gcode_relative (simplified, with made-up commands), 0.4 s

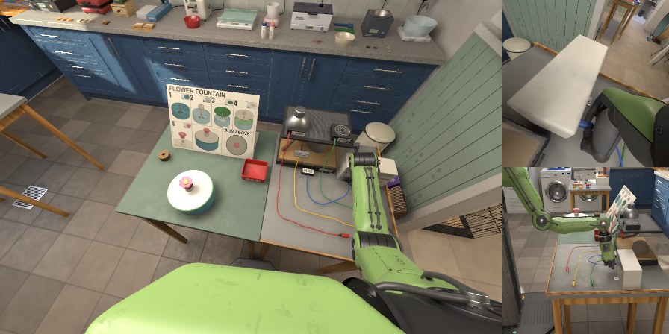R 536 -376 31, 23 29 -93, -13 -94 -32, 0, tips 13 37 104, 18 58 108, 7 45 63, -10 43 56. Base. Camera 115 6 745, 54 5 -84, 10 -100 0

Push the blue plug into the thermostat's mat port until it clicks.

G91 G1 X-1.9 Y1.5 Z1.5 A0.3 B-0.6 C-0.2 S0.0
M100 (thumb) -0.5 0.9 -1.5
